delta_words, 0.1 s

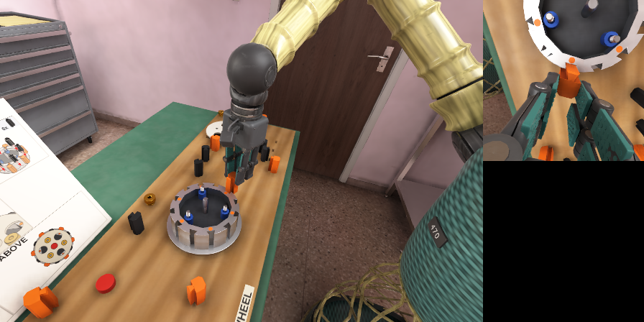R 31 347 419, 0 100 0, -72 0 69, 22. Camera 463, 6 60 80, 99 -10 0

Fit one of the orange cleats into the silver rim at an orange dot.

R down 8 near 1 close 22
